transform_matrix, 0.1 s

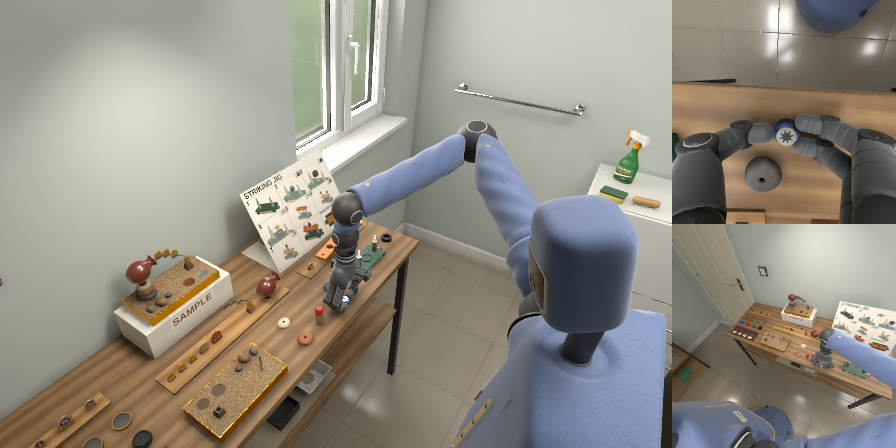R 635 -311 5, 0 0 -100, 3 100 0, 22, tips 0 -23 159, 15 22 160, -15 22 161. Base. Camera 120 515 995, 45 -68 -58, -83 -55 0
matrix: -1.000 0.030 -0.002 0.635 0.030 1.000 -0.002 -0.311 0.002 -0.002 -1.000 0.005; gripper: 0.022; thumb: 0.000 -0.023 0.159; index: 0.015 0.022 0.160; middle: -0.015 0.022 0.161
base: 0.000 0.000 0.000

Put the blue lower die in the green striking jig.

matrix: -1.000 0.029 -0.002 0.636 0.029 1.000 -0.002 -0.311 0.002 -0.002 -1.000 0.003; gripper: 0.006; thumb: 0.000 -0.015 0.153; index: 0.015 0.014 0.155; middle: -0.015 0.015 0.155
